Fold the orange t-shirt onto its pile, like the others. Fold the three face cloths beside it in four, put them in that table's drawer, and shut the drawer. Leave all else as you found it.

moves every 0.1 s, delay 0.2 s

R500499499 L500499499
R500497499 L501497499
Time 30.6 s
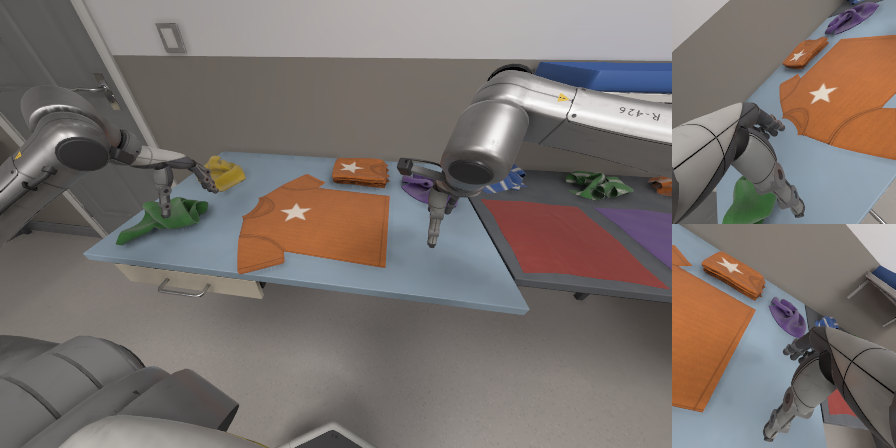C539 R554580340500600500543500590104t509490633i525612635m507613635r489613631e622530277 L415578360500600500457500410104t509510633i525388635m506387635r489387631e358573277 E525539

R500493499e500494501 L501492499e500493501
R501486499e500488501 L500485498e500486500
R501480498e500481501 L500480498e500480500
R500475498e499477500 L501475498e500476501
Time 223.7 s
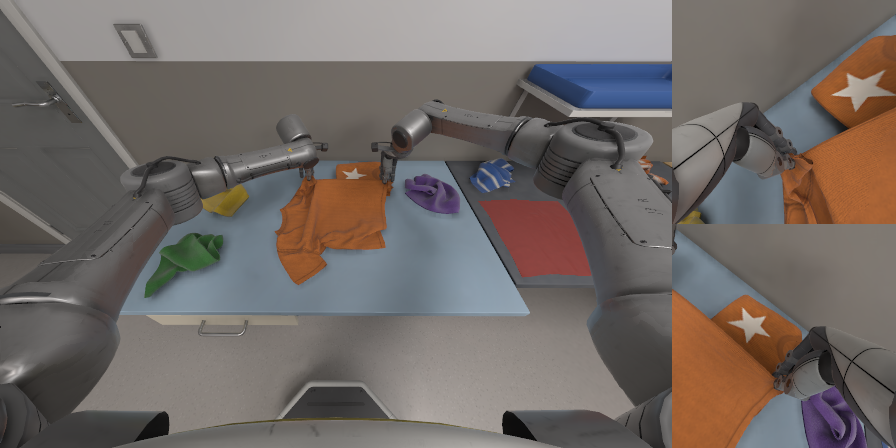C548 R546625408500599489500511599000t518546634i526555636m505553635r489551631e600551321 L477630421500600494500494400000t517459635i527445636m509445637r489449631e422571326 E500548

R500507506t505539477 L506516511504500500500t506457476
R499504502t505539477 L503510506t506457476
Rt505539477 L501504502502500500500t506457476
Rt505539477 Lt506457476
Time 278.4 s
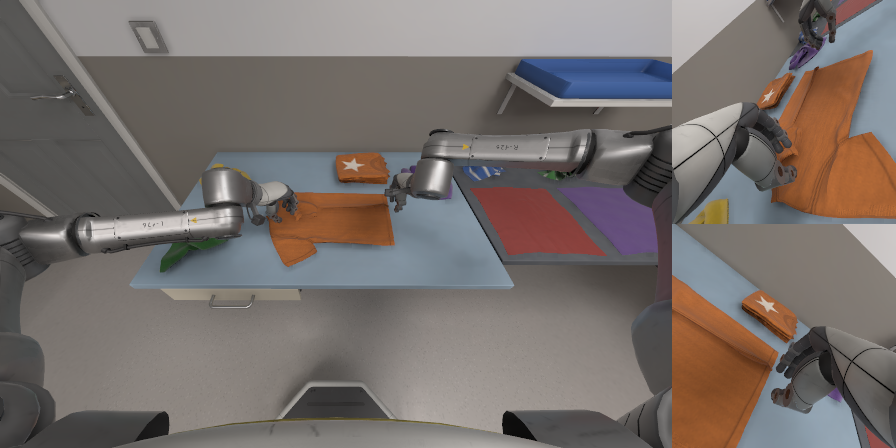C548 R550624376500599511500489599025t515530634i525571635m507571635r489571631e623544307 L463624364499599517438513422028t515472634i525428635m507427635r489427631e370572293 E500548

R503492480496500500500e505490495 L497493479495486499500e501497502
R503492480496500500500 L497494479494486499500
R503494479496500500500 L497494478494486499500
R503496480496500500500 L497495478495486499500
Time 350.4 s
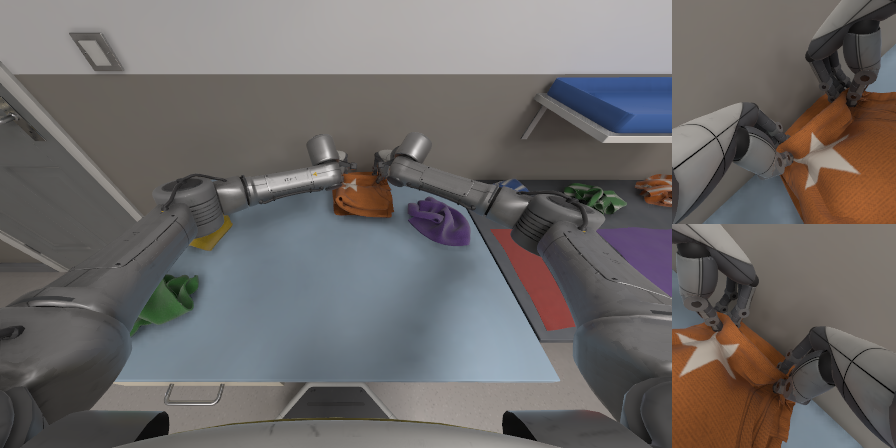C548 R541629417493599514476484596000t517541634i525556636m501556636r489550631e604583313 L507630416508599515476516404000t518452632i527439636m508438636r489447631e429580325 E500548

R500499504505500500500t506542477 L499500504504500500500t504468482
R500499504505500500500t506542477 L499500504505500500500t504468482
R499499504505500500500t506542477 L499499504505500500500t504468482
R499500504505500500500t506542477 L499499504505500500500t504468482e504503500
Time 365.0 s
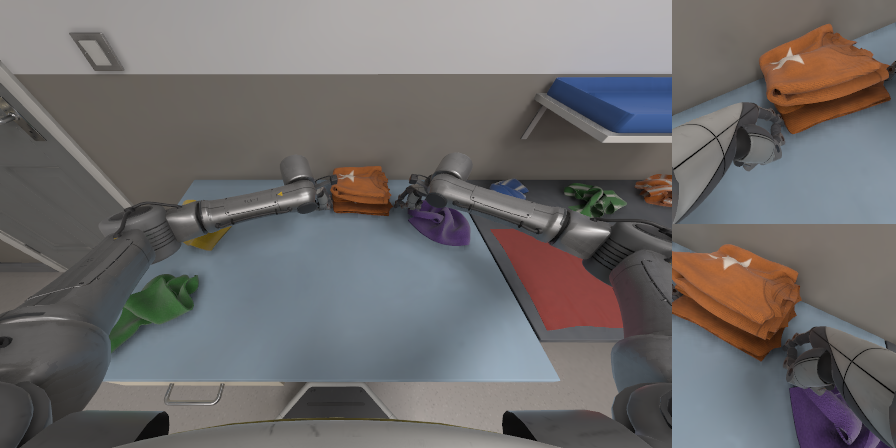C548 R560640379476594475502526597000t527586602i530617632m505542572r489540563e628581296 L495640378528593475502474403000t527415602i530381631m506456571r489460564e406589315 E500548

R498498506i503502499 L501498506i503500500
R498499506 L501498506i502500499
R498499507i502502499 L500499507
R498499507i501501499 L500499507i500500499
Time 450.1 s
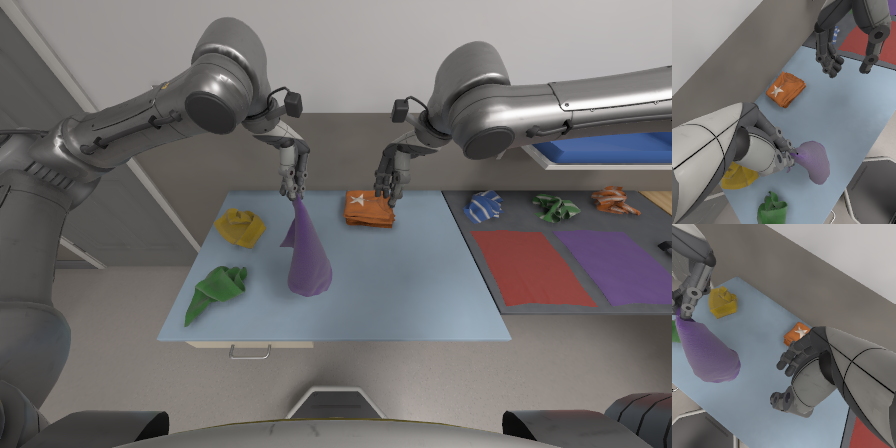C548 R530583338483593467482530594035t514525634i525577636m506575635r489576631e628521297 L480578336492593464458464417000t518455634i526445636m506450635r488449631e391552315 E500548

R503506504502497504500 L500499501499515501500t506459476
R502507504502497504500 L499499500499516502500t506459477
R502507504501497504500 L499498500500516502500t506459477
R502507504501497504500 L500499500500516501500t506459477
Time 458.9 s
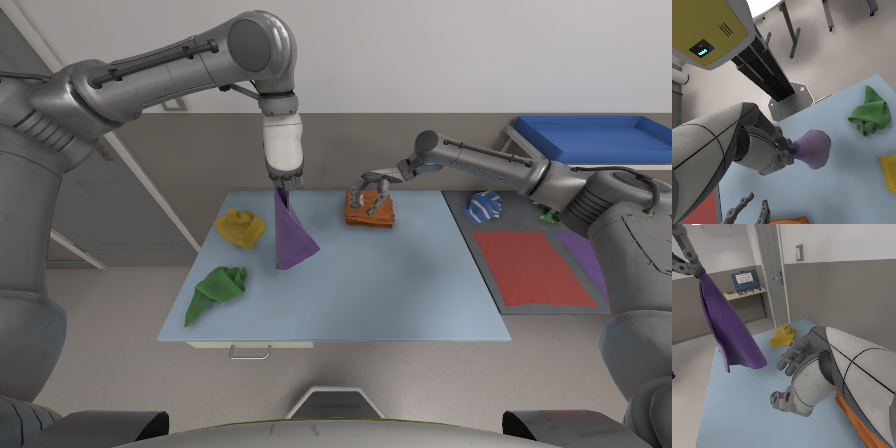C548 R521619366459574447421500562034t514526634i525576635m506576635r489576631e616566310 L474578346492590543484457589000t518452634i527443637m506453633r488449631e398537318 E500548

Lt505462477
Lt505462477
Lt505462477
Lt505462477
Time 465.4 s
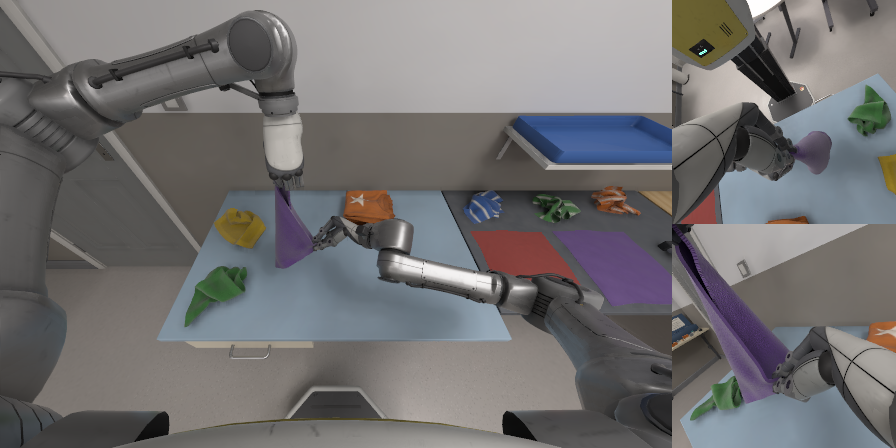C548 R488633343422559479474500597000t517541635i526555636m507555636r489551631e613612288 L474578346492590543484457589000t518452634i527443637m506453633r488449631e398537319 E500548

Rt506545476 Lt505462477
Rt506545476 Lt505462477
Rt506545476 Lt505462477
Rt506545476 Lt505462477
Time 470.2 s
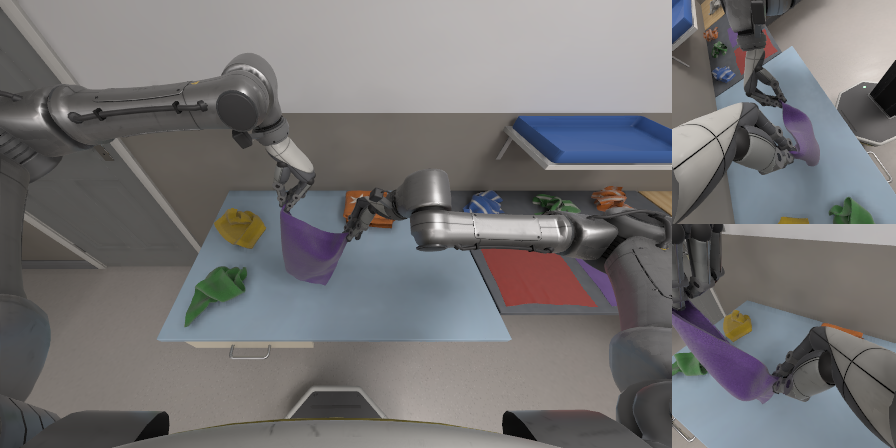C548 R512615338453585475483519597000t517541635i526555636m508555636r489551631e626575301 L473590340460591491410459485000t518451634i527443637m506454632r488449631e388537312 E500548

R507491497499500495500t506545475 L500503497499485499500t505463478e498498498
R506492497499500495500t506545475 L499502497500485499500t505463478
R505492497499500495500t506545475 L499502497500484499500t505463478
R506492497499500495500t506545475 L498503497500484499500t505463478
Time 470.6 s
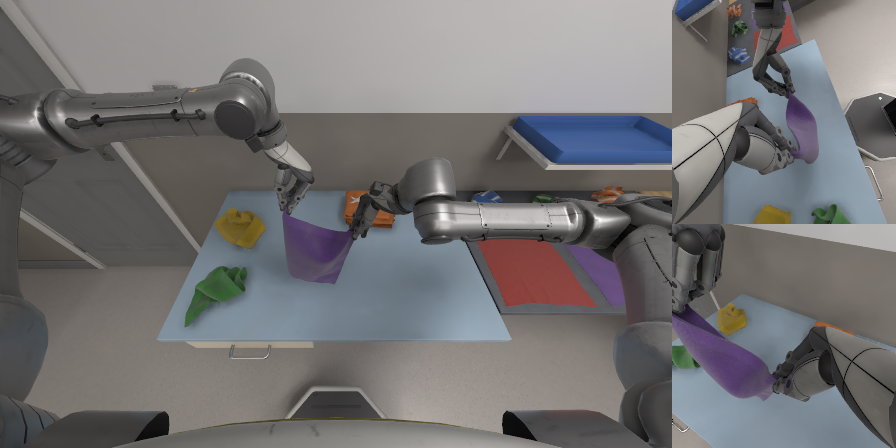C548 R515612338459588474485521597000t517541635i526555636m508555636r489551631e626570302 L473591339463591481415459468000t518451634i527443637m506454632r488449631e387537311 E500548

R506491498499500495500t506545475 L499502498501484499500t505463478
R506492498499500495500t506545475 L499502497501484499500t505463478
R505492497499500495500t506545475 L499502497501484499500t505463477m500506496
R505492497498500495500t506545475e497485505 L499502497501484498500t505463477
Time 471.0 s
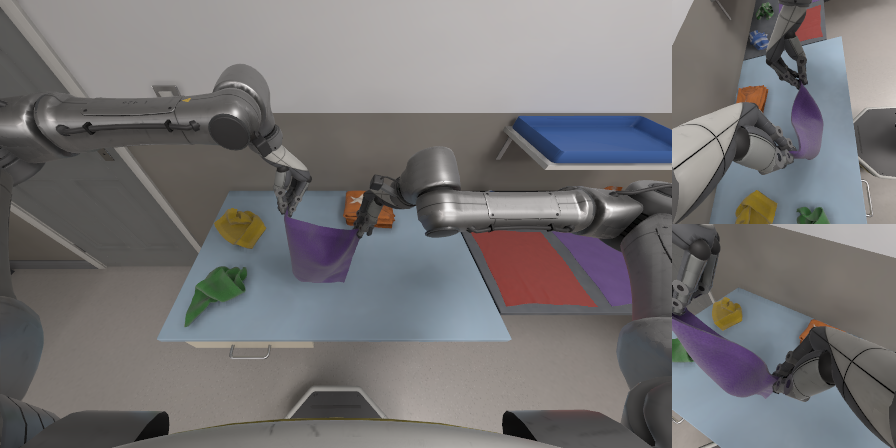C548 R518609337465590473487524596000t517541635i526555636m508555636r489551631e626565303 L473592338470592474424460449000t518451634i527443637m506454632r488449631e385537310 E500548

R505492497498499495500t506545475e497483505 L499502497500485498500t505463478
R505492498499499495500t506545475 L499503496500485499500t505463478m500504498
R505492498499500495500t506545475 L499503497501484499500t505463478
R506492498499500495500t506545475 L499502497501484499500t505463478
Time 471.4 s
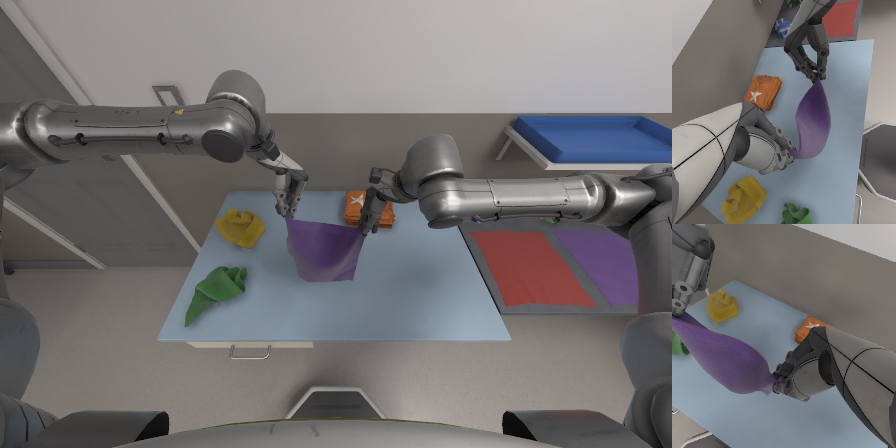C548 R520606336473592471488527596000t517541635i526555636m508555636r489551631e625557305 L473593337480592467439462430000t518451633i527443637m505457630r488449631e382538308 E500548

R505492497498500495500t506545475 L499502497501484499500t505463478
R505492497498499495500t506545475 L499502496501484499500t505463478
R504492498499499495500t506545475 L499502496500485499500t505463478
R505492498499500495500t506545475 L499502497500485499500t505463478
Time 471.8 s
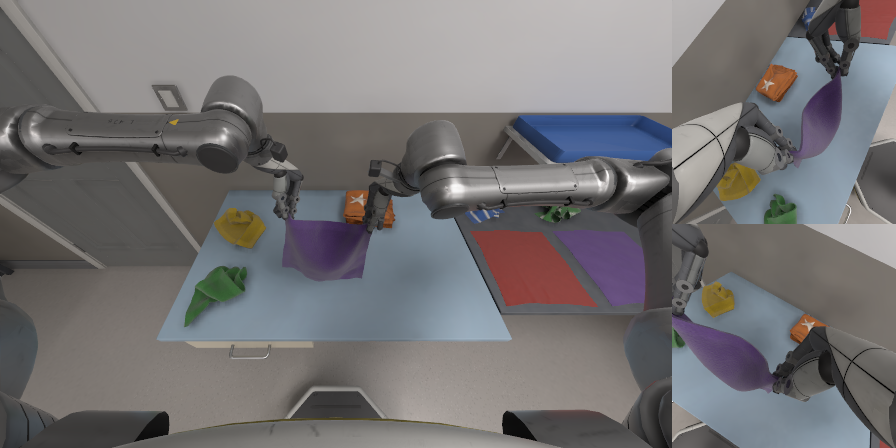C548 R523603335479593469490530595000t517541635i526555636m508555636r489551631e624552306 L473595336489593465457464417000t518451633i527443637m506457631r488449631e381538307 E500548

R505492498499500495500t506545475 L499502497501484499500t505463478
R505491498499499495500t506545475 L499502497501484499500t505463478
R504491497498499495500t506545475 L500502496501484498500t505463478
R503493497499500495500t506545475 L500502496501486499500t505464478e499499500
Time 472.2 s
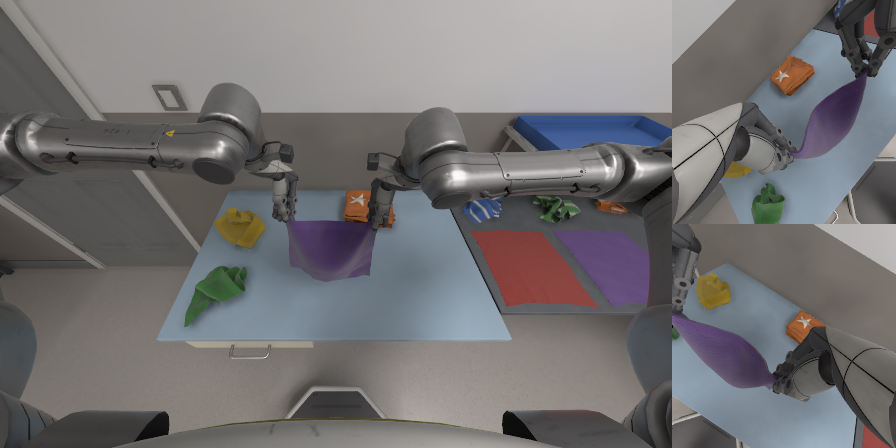C548 R525600335486593467492532594000t517541635i526555636m508555636r489551631e623548307 L473596335499593464477465409000t518450633i527443637m506457631r488449631e380539306 E500548

R502495498499500496500t506545475 L499501497500490499500t505464478
R502496499t506545475 L500500498500494500500t505464478
Rt506545475 Lt505464478
Rt506545475 Lt505464478
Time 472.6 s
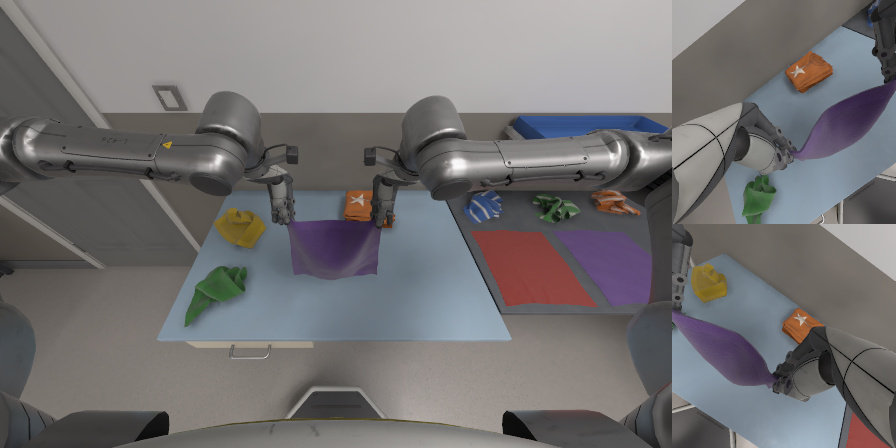C548 R527597334492593465493534594000t517541635i526555636m508555636r489551631e621545309 L473597334507593465492465406000t518450633i527443637m506457631r488449631e380539306 E500548

Rt506545475 Lt505464478
Rt506545475 Lt505464478
Rt506545475 Lt505464478
Rt506545475 Lt505464478
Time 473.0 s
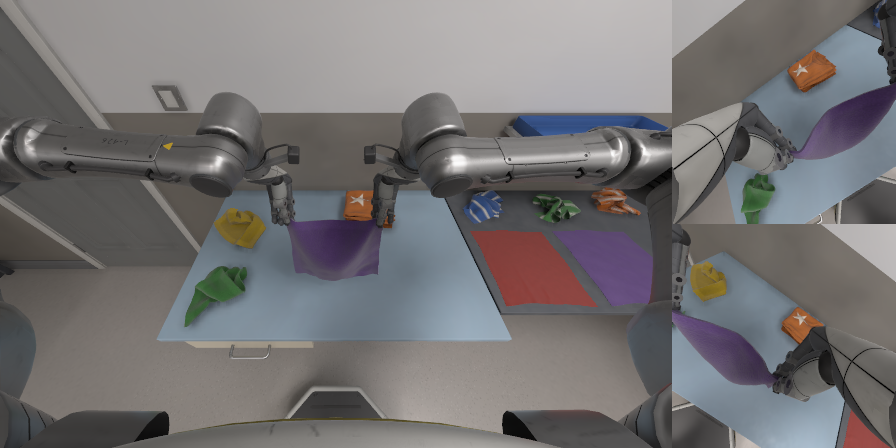C548 R527597334492593465493534594000t517541635i526555636m508555636r489551631e621545308 L473597334507593465494465406000t518450633i527443637m506457631r488449631e380539306 E500548

Rt506545475 Lt505464478
Rt506545475 Lt505464478
Rt506545475 Lt505464478
Rt506545475 Lt505464478
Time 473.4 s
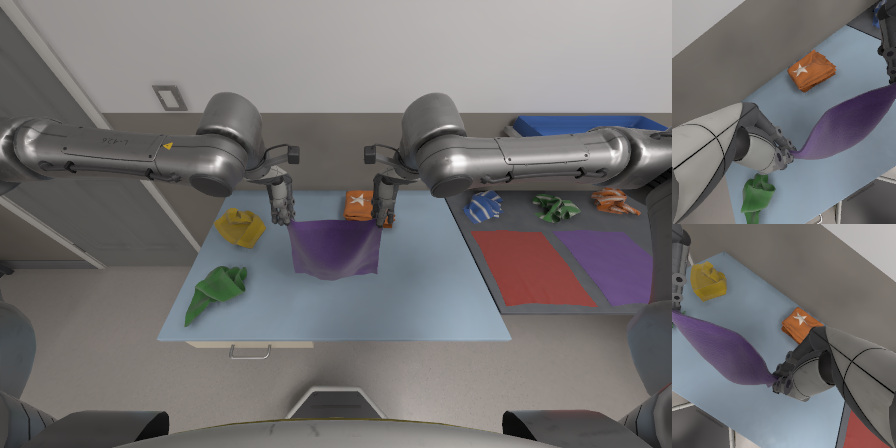C548 R527597334492593465493534594000t517541635i526555636m508555636r489551631e621545309 L473597334507593465493465406000t518450633i527443637m506457631r488449631e380539306 E500548

Rt506545475 Lt505464478
Rt506545475 Lt505464478
Rt506545475 Lt505464478
Rt506545475 Lt505464478
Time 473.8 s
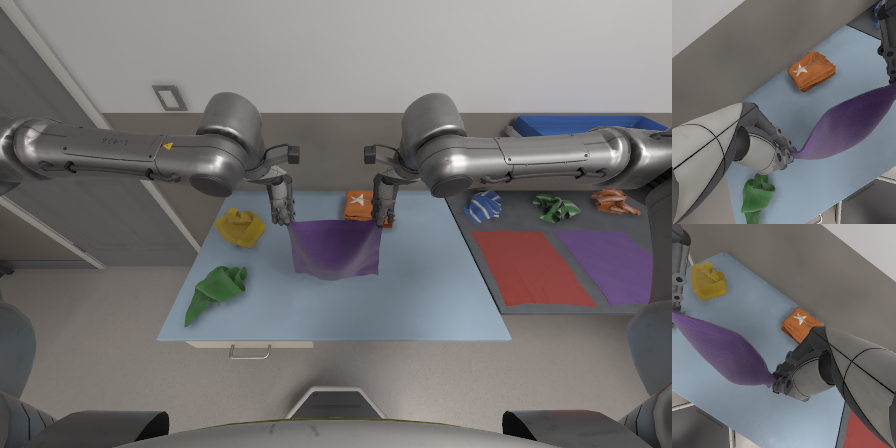C548 R527597334492593465493534594000t517541635i526555636m508555636r489551631e621545309 L473597334507593465493465406000t518450633i527443637m506457631r488449631e380539306 E500548

Rt506545475 Lt505464478
Rt506545475 Lt505464478
Rt506545475 Lt505464478
Rt506545475 Lt505464478
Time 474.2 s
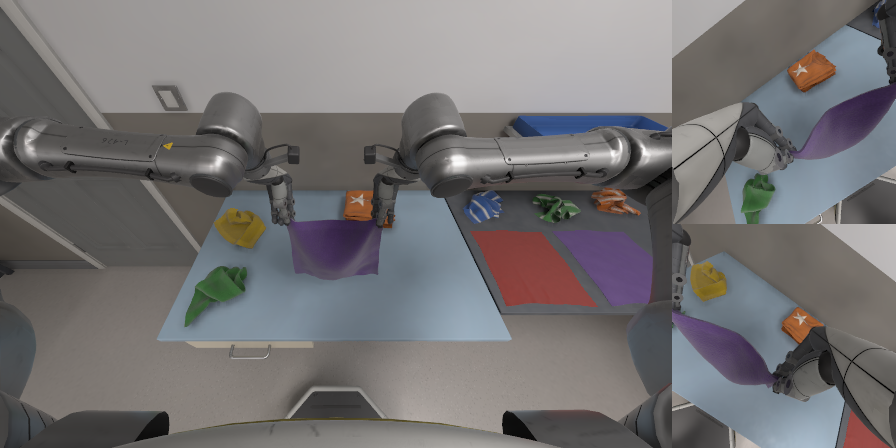C548 R527597334492593465493534594000t517541635i526555636m508555636r489551631e621545309 L473597334507593465493465406000t518450633i527443637m506457631r488449631e380539306 E500548

Rt506545475 Lt505464478
Rt506545475 Lt505464478
Rt506545475 Lt505464478
Rt506545475 Lt505464478
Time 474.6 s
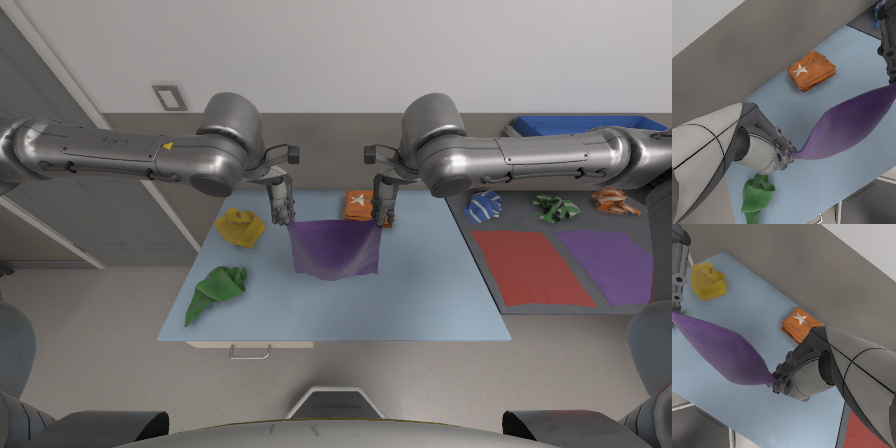C548 R527597334492593465493534594000t517541635i526555636m508555636r489551631e621545309 L473597334507593465493465406000t518450633i527443637m506457631r488449631e380539306 E500548

Rt506545475 Lt505464478
R501501496t506545475 L500501497t505464478
R505505492t506545475 L501505492t505464478
R509510488500500499500t506545475 L501510488500499500500t505464478
R512514485t506545475 L502514486t505464478
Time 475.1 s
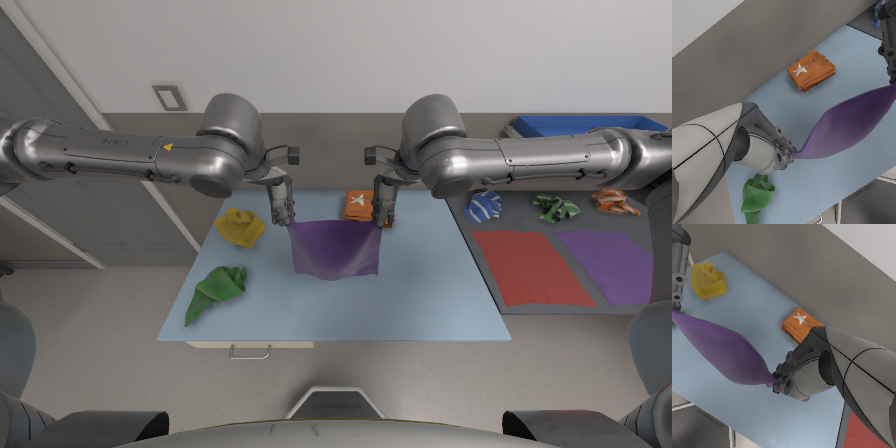C548 R527598334492593465493534594000t517541635i526555636m508555636r489551631e621545308 L473598334507593465493465406000t518450633i527443637m506457631r488449631e380539306 E500548

R511517486500501498500t506545475 L502518486500499501500t505464478
R510520489t506545475 L502520489t505464478
R507521493500500498500t506545475 L501520493501500501500t505464478
R504521496t506545475 L500521496t505464478
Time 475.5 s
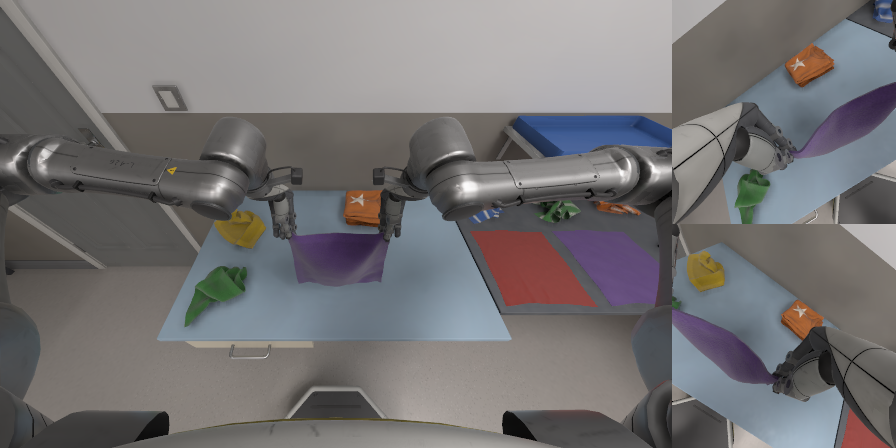C548 R532604329493594466495534594000t517541635i526555636m508555636r489551631e625548306 L474604329507593465495465406000t518450633i527443637m506457631r488449631e380543307 E500548

R501521500t506545475 L500522500500500501500t505464478
R500522504t506545475 L500523504t505464478
R500521509t506545475 L500520509t505464478
R500517514t506545475 L500516514t505464478
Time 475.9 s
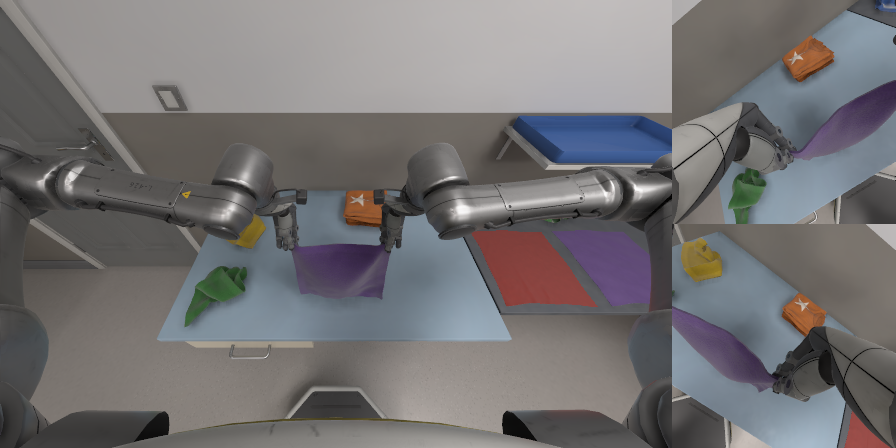C548 R534615328495594465495534594000t517541635i526555636m508555636r489551631e626556304 L474615329506594465495465406000t518450633i527443637m506457631r488449631e381552308 E500548

R500513518499501500500t506545475 L500513518500500500500t505464478
R500511521t506545475 L500512521499500500500t505464478
R500511521t506545475 L500511522t505464478
R500513520500500500500t506545475 L500512520t505464478
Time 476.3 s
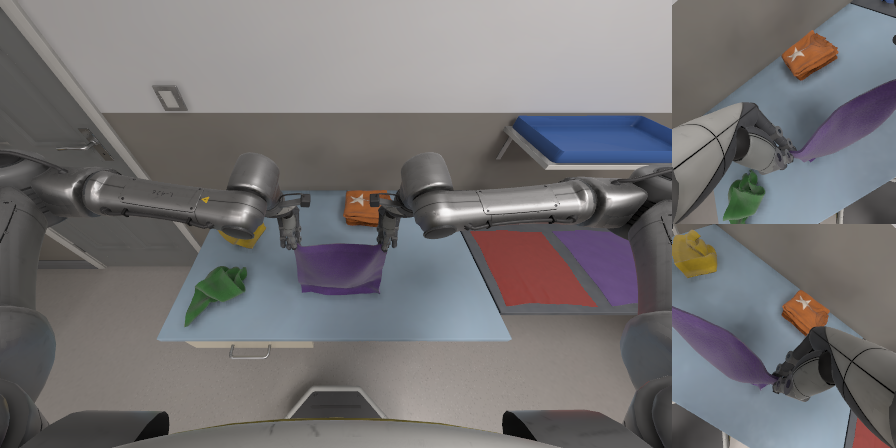C548 R534622336495593464496536593000t517541635i526555636m508555636r489551631e624561305 L474622336505593464495464407000t518450633i527443637m506457631r488449631e383556309 E500548

R500514519t506545475e493505505 L499514518500499500500t505464478e505505504
R500515517500500500500t506545475 L499515517t505464478
R500515517500500500500t506545475 L500515517500500500500t505464478
R500516517499500500500t506545475 L500516517500500500500t505464478
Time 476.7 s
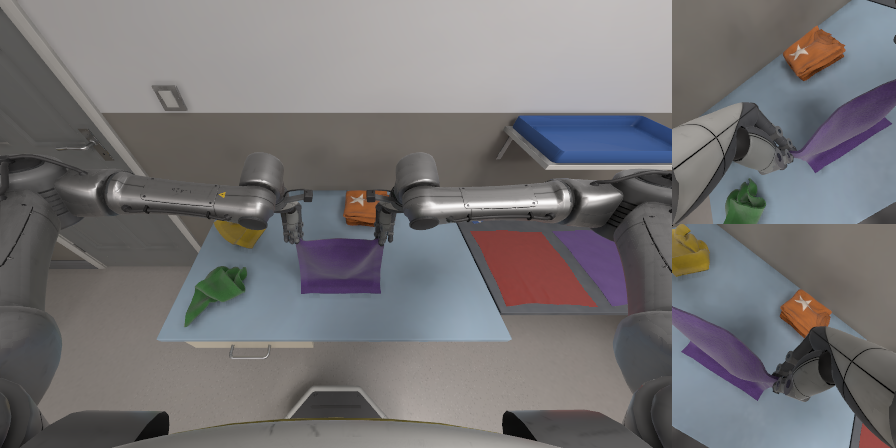C548 R533628345495593463495537593000t517541635i526555636m508555636r489551631e622563307 L474628345505593463496463407000t518450633i527443637m506457631r488449631e385559311 E500548

R500516517t506545475 L500517517t505464478
R500517516t506545475 L500517516t505464478
R500517515t506545475 L500517515t505464478
R500517514t506545475 L500517515t505464478
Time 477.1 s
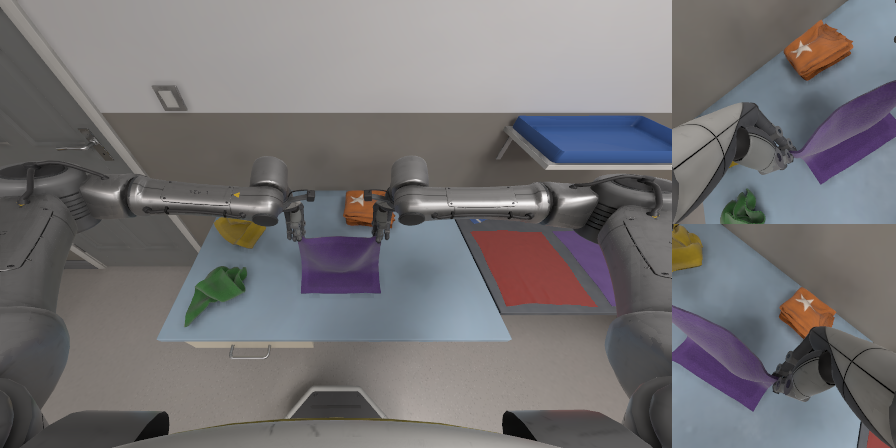C548 R534634351495592462495538592000t517541635i526555636m508555636r489551631e619566308 L474634351505592462495462407000t518450633i527443637m506457631r488449631e387562312 E500548

R500517515t506545475 L500517514t505464478
R500518515t506545475 L500518514t505464478
R500517513t506545475 L500517513t505464478
R500513509t506545475 L500512510t505464478
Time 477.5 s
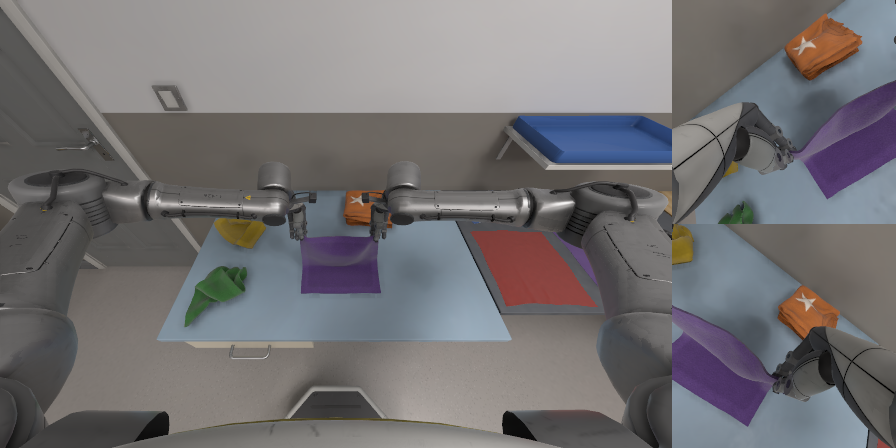C548 R534643359495592462495538592000t517541635i526555636m508555636r489551631e615572310 L474643359505592462495462407000t518450633i527443637m506457631r488449631e391568314 E500548

R500508505t506545475 L500508505t505464478
Rt506545475 Lt505464478
Rt506545475 Lt505464478
Rt506545475 Lt505464478
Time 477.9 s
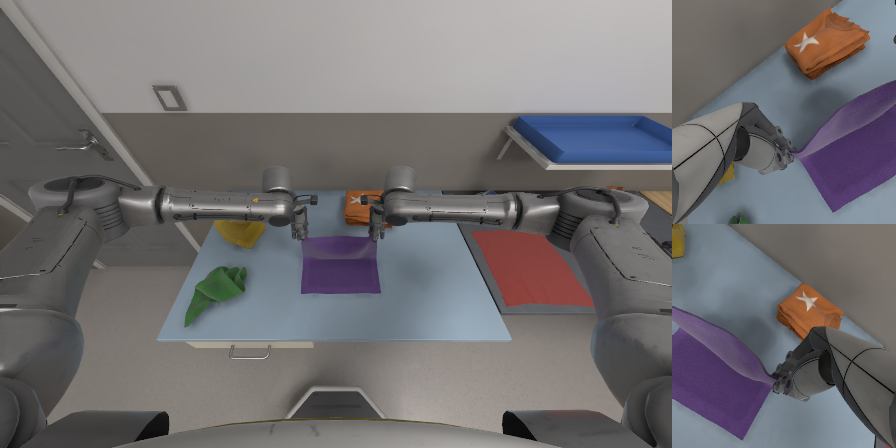C548 R534647362495592462495538592000t517541635i526555636m508555636r489551631e613574310 L474647362505593462495463407000t518450633i527443637m506457631r488449631e393571314 E500548

Rt506545475 Lt505464478
Rt506545475 L500499500t505464478
Rt506545475 Lt505464478
Rt506545475 Lt505464478
R500499499t506545475 Lt505464478
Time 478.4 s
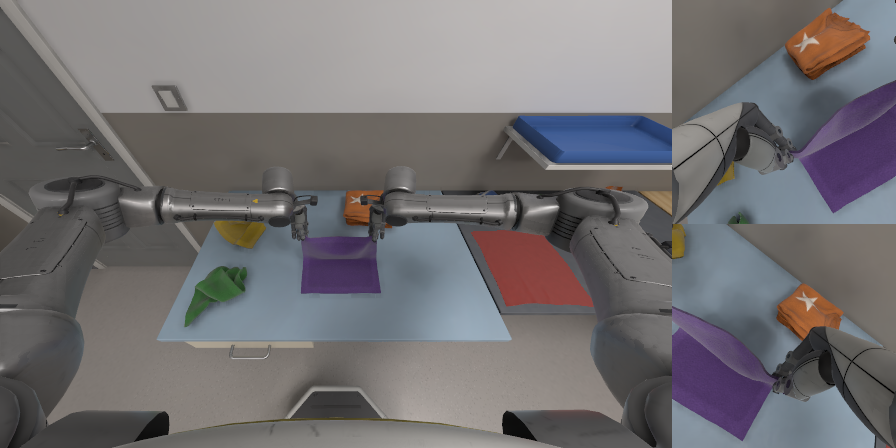C548 R534647362495592462495537593000t517541635i526555636m508555636r489551631e614574311 L474647362505593463496463407000t518450633i527443637m506457631r488449631e393571314 E500548

Rt506545475 Lt505464478
R500500496502500500500t506545475 L499500495502500500500t505464478
R501500491506500500500t506545475 L499501490505500500500t505464478
R503502484509500500500t506545475 L499502484508500500500t505464478
R504503479512500500500t506545475e514510486 L500503480511500499500t505464478e488510489
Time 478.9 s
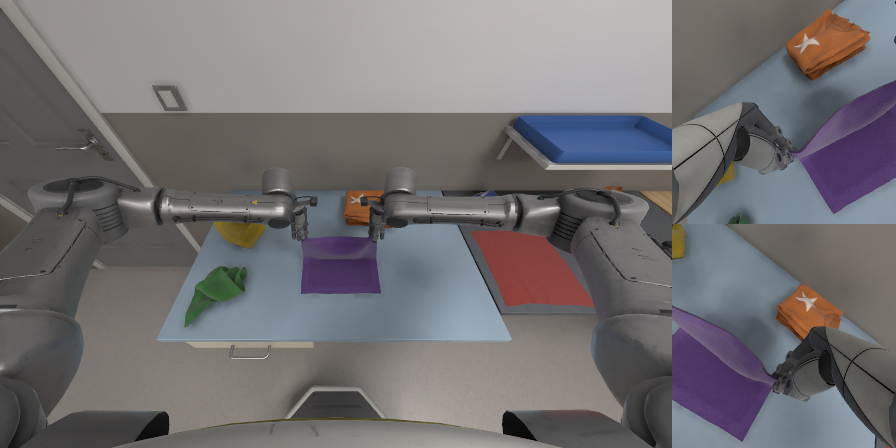C548 R534648360495594466495534594000t517541635i526555636m508555636r489551631e615575309 L474648360505594466495466406000t518450633i527443637m506457631r488449631e392571312 E500548

R503505478513500501500t506545475e514513484 L500505478513500499500t505464478
R503507479514500501500t506545475 L500506478514500499500t505464478
R502509479514500501500t506545475 L500509479514500500500t505464478
R503511480513500501500t506545475 L500511480513500500500t505464478
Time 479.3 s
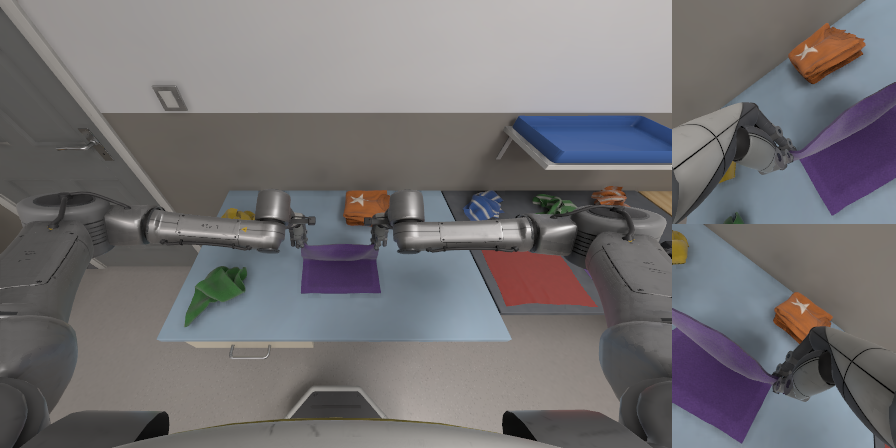C548 R535650353494599484495516599000t517541635i526555636m508555636r489551631e621581302 L474650353506598483495483401000t518450633i527443637m506457631r488449631e386577307 E500548

R503513481513500500500t506545475 L500513481513500499500t505464478
R503514481514500500500t506545475 L500514481514500499500t505464478
R502516481514500501500t506545475 L500516481514500499500t505464478
R502517482514500501500t506545475 L500517482514500499500t505464478
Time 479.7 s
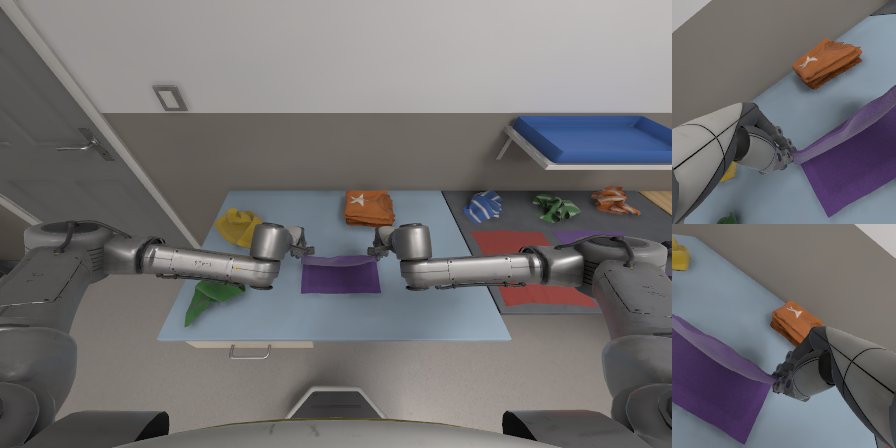C548 R536654347493600501495499600000t517541635i526555636m508555637r489551631e624588296 L474654347507600500495501400000t518450633i527443637m506457631r488449631e384585302 E500548

R502518484514500501500t506545475e502525478 L499518484514500499500t505464478e500526481
R502519484514500501500t506545475 L499519484514500500500t505464478
R502521485514500501500t506545475 L500521485514500500500t505464478
R501522485514500501500t506545475 L501521485514500499500t505464478
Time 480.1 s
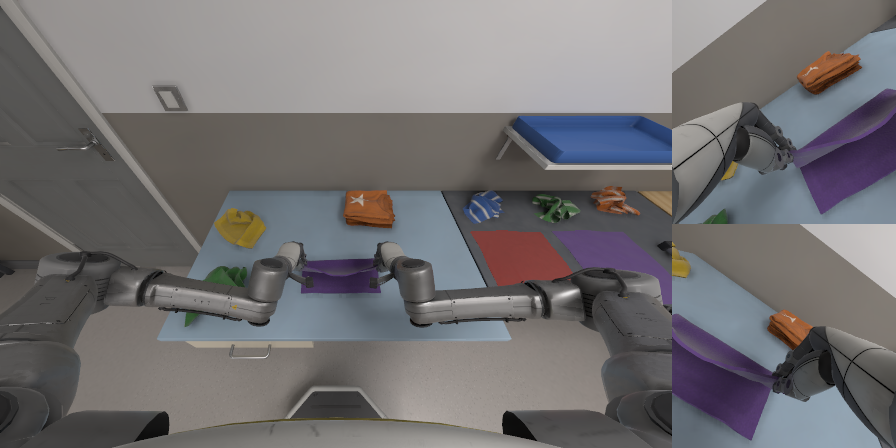C548 R537661341492597521495478598000t517542635i526555636m508555637r489551631e626600286 L474661341508598521495521402000t518450633i527443637m506457631r488449631e382597294 E500548

R501521487514500501500t506545475 L500521486514500499500t505464478
R501522488514500500500t506545475e495520481 L500522488514500499500t505464478e505521483
R501522489513500500500t506545475e493518485 L499522490513500499500t505464478
R500522491513500501500t506545475e492518485 L500522491513500499500t505464478
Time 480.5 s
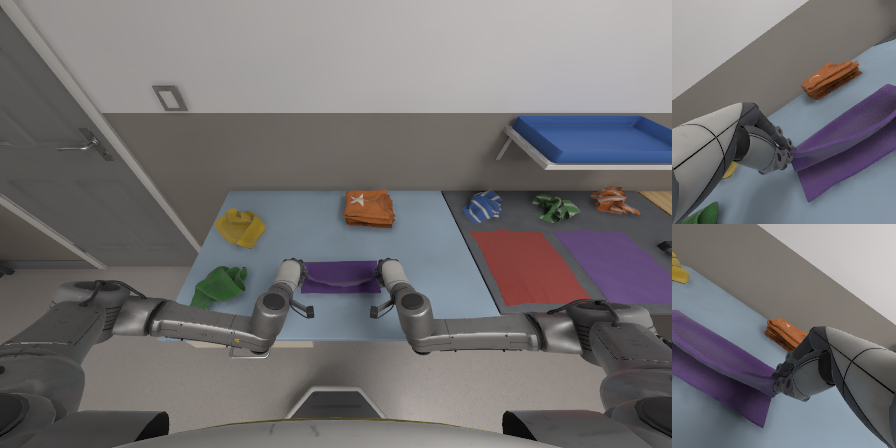C548 R537671336491590543495457590000t517542635i526556636m508555637r489551631e625612273 L474671336509590542496543410000t519450633i527443637m506457631r488449631e384611284 E500548

R500519493512500501500t506545475e491516488 L500520492512500500500t505464478
R500514495509500501500t506545475 L500514495509500500500t505464478
R500508497505500501500t506544475 L500508497505500499500t505464478
R500503499t506544475 Lt505464478
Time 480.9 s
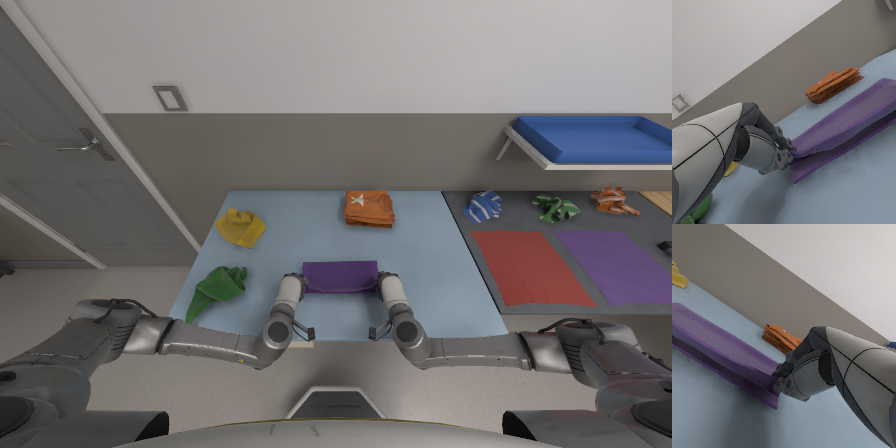C548 R537679334490582557496442582000t517542635i526556636m508556637r489551631e622619268 L474679334509582557496557418000t519450633i527443637m506457631r488449631e388618279 E500548

R500501499t506544475 Lt505464478
Rt506544475 Lt505464478
Rt506544475 Lt505464478
Rt506544475 Lt505464478
Rt506544475 Lt505464478
Rt506544475 Lt505464478
R500496500t506544475 L499496500t505464478
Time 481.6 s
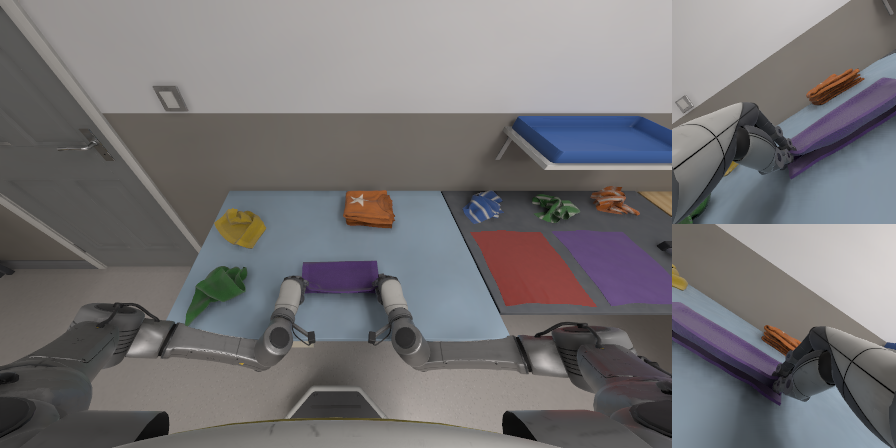C548 R537680334490581558496441581000t517542635i526556636m508556637r489551631e622620268 L474680334510581558496558419000t519450633i527443637m506457631r488449631e388619278 E500548

R500492501t506544475 L499491501t505464478
R501489502t506544475 L500488502501501500500t505464478
R501487503t506544475 L500487504t505464478
R500488505500500499500t506544475 L500488505t505464478
R500492506t506544475 L500491506t505464478
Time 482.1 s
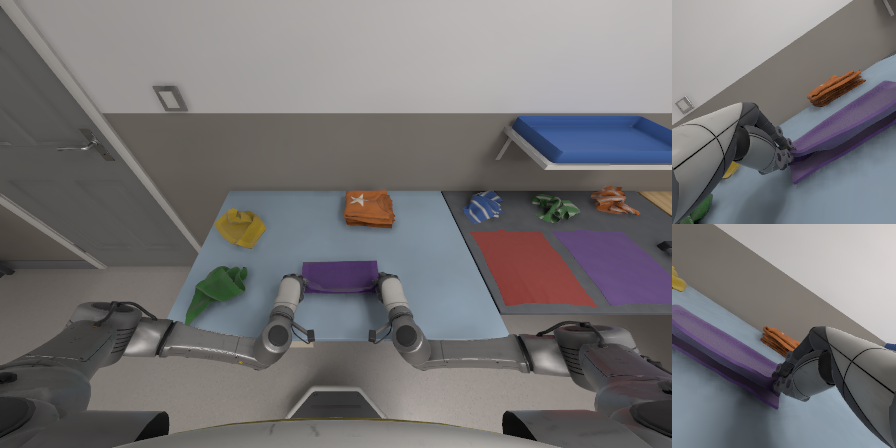C548 R537677334490581558496441581000t517542635i526556636m508556637r489551631e623619268 L474677334510581558496558419000t519450633i527443637m506457631r488449631e387618279 E500548

R499497507502499500500t506544475 L500497507502500500500t505464478
R500501508503499500500t506544475 L500502508503500500500t505464478
R500505506503500500500t506544475 L500505506503500500500t505464478
R500507502t506544475 L500507502t505464478e504502503
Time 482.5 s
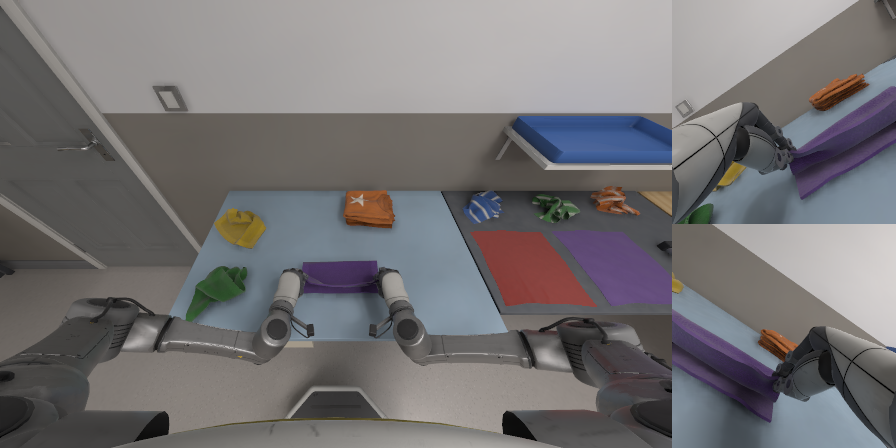C548 R537674338490580559495440580000t517542635i526556636m508556637r489551631e623617269 L474674338510580559495560420000t519450633i527443637m506457631r488449631e387617280 E500548

R500509497501500500500t506544475e496503501 L499509497501500500500t505464478e504503501
R500509494t506544475e497503500 L500509494t505464478e503504498
R500508492t506544475e497503498 L500508492t505464478e503505497
R500507492t506544475 L500506492t505464478
